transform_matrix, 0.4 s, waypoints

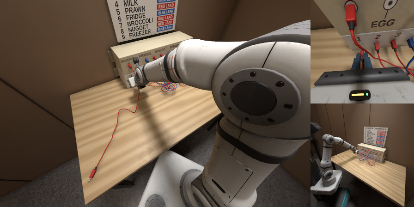R 383 504 67, 36 58 -73, 84 -54 -1, 11. Base. Head 26 52. Camera -8 183 491, 56 27 -78, 43 -90 0
matrix: 0.406 0.838 0.364 0.383 0.606 -0.545 0.579 0.504 0.684 -0.015 -0.730 0.067; gripper: 0.011
base: 0.000 0.000 0.000
head: 0.450 0.902

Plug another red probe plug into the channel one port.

matrix: 0.404 0.840 0.363 0.382 0.608 -0.543 0.579 0.504 0.683 -0.013 -0.730 0.067; gripper: 0.000
head: 0.449 0.902
